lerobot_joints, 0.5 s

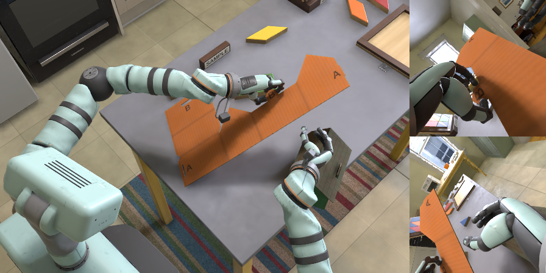R joints 56 55 -26 113 57 -71 172, 619 -160 219, 61 79 -6, 67 -56 -48, 29, tips 12 18 105, 18 60 105, 3 60 105. L joints 91 44 -66 87 54 -45 64, 662 -7 187, 47 -30 -83, -70 44 -56, 19, tips 14 -17 91, 14 -60 91, 5 -37 55. Torso joints 245. Base. Camera 77 -411 1115, 34 41 -85, 69 -72 -7
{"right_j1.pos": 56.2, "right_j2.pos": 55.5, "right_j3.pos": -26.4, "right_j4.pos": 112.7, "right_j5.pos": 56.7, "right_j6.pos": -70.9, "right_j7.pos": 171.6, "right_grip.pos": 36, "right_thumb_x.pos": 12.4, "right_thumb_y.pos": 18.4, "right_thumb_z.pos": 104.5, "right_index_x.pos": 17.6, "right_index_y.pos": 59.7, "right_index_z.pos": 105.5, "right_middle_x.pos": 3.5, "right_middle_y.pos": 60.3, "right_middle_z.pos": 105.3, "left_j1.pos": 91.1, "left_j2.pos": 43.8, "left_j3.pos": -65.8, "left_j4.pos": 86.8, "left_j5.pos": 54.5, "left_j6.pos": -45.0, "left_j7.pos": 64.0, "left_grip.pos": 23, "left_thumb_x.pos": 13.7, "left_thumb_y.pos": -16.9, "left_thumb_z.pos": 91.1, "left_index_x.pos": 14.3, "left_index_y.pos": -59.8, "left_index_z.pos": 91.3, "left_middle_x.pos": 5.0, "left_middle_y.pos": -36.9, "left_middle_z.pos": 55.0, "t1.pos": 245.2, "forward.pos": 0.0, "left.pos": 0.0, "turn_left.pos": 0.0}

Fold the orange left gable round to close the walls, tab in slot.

{"right_j1.pos": 49.7, "right_j2.pos": 52.0, "right_j3.pos": -29.2, "right_j4.pos": 109.4, "right_j5.pos": 49.1, "right_j6.pos": -63.9, "right_j7.pos": 168.9, "right_grip.pos": 36, "right_thumb_x.pos": 12.3, "right_thumb_y.pos": 18.2, "right_thumb_z.pos": 104.5, "right_index_x.pos": 17.6, "right_index_y.pos": 59.4, "right_index_z.pos": 105.7, "right_middle_x.pos": 3.5, "right_middle_y.pos": 60.4, "right_middle_z.pos": 105.4, "left_j1.pos": 84.2, "left_j2.pos": 40.2, "left_j3.pos": -66.9, "left_j4.pos": 83.0, "left_j5.pos": 47.5, "left_j6.pos": -39.9, "left_j7.pos": 63.9, "left_grip.pos": 5, "left_thumb_x.pos": 13.5, "left_thumb_y.pos": -20.3, "left_thumb_z.pos": 90.2, "left_index_x.pos": 14.2, "left_index_y.pos": -55.9, "left_index_z.pos": 90.8, "left_middle_x.pos": 5.0, "left_middle_y.pos": -36.9, "left_middle_z.pos": 54.9, "t1.pos": 288.0, "forward.pos": 0.0, "left.pos": 0.0, "turn_left.pos": 0.0}
